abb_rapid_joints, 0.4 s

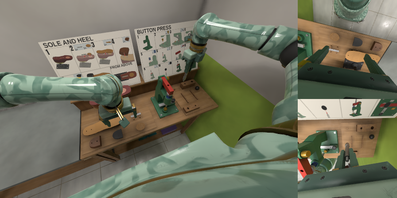R joints 99 65 -95 94 124 -105 -129, 484 -398 242, 1 0 -100, 21 -98 1, 14. L joints 97 17 -103 116 112 -93 127, 348 20 181, 0 0 -100, 0 100 0, 110. Torso joints 356. Base. Camera 128 -26 603, 55 -21 -81, -35 -94 0
T_ROB_R: MoveAbsJ [99.1,65.0,-95.1,94.4,123.7,-105.3,-129.4], vmax, fine, tool0;
T_ROB_R: g_MoveTo 13.6;
T_ROB_L: MoveAbsJ [96.8,16.6,-103.4,115.7,112.3,-92.7,127.3], vmax, fine, tool0;
T_ROB_L: g_MoveTo 110.0;
Set_torso [356.1];
Set_base [0.0,0.0,0.0];

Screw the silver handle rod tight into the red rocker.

T_ROB_R: MoveAbsJ [110.1,64.5,-95.6,110.0,136.2,-115.5,-126.7], vmax, fine, tool0;
T_ROB_R: g_MoveTo 7.4;
T_ROB_L: MoveAbsJ [96.8,16.6,-103.3,115.8,112.3,-92.7,127.4], vmax, fine, tool0;
Set_base [-0.1,0.0,0.0];
